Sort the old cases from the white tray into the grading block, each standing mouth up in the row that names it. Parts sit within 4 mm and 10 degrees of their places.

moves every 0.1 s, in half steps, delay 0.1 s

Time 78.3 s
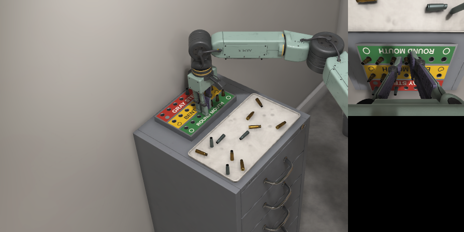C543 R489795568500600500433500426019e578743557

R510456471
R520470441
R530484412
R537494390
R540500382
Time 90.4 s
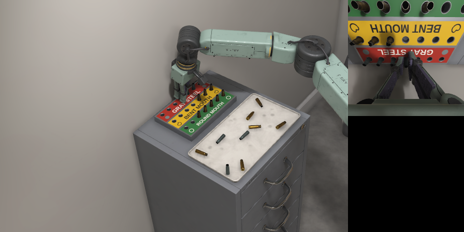C543 R471794584483598514433499426012e568743554

hold
hold
hold
R500480500
R502462495
R511462472
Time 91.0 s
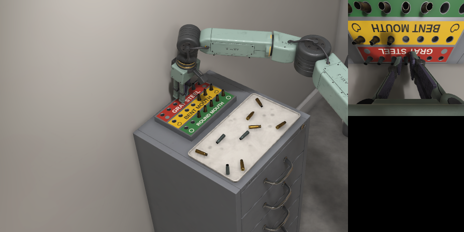C543 R471792584483598514433499426019e568742554

R522476445e531492509
R533490419
R540498400
R542500392
R543500389
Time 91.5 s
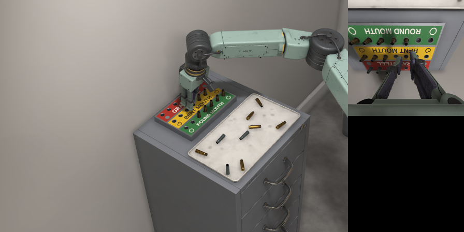C543 R478787565483597515433500426019e577739556

R544502391
R544502391499500498500
R543500389
R543500389e504496500
R543500389
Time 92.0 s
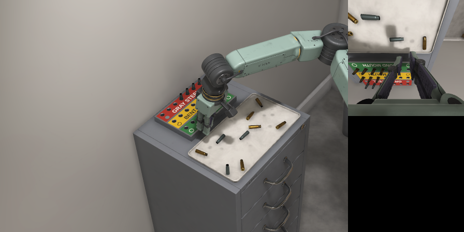C543 R490787536483597516433500426019e585736557

R542502387
R541500390
R540500397
R533500419
R522500442
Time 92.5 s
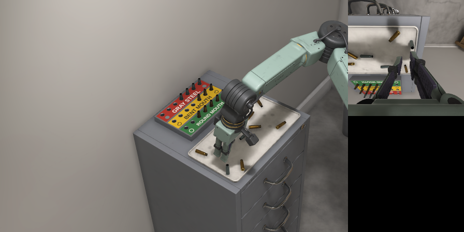C543 R501787507483597516433500426019e581733556

R511500472
hold
R499502498
hold
hold
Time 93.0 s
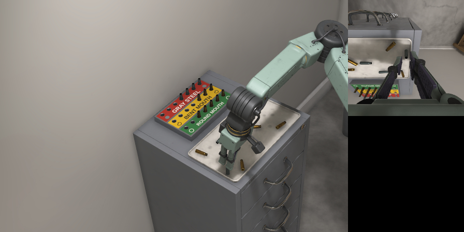C543 R503787502483597515433500426019e579732555

hold
R500516500
R500532500
R500540500
R500536500
R500522500
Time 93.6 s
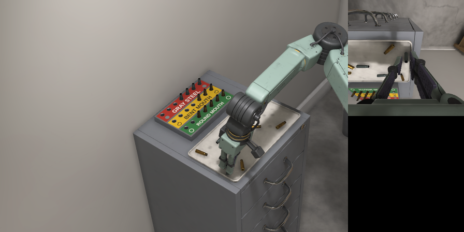C543 R503793502484598515433500426019e578734555

R500508500500500500488
hold
hold
hold
hold
